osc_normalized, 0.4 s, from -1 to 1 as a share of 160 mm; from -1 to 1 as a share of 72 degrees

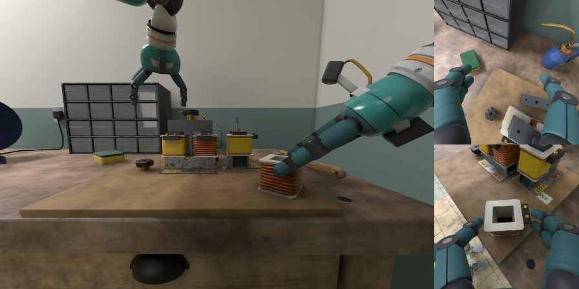R 451 11 62, 22 72 -65, 96 -29 1, 83, tips 0 -50 146, 12 50 147, -12 50 147. L 531 361 197, 48 53 -70, 73 -69 -2, 117, tips 0 68 146, 12 -66 147, -12 -66 147. Base. Camera 184 35 117, 92 38 -12, 38 -92 0

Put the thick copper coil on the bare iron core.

[0.012, 0.036, -0.044, 0.000, 0.000, 0.000, -0.35, 0.000, 0.021, -0.007, 0.000, -0.013, -0.001, 0.000, -0.013, -0.001, 0.000, 0.000, 0.000, 0.000, 0.000, 0.000, -0.86, 0.000, 0.000, 0.000, 0.000, 0.000, 0.000, 0.000, 0.000, 0.000, 0.000, 0.000, 0.000]
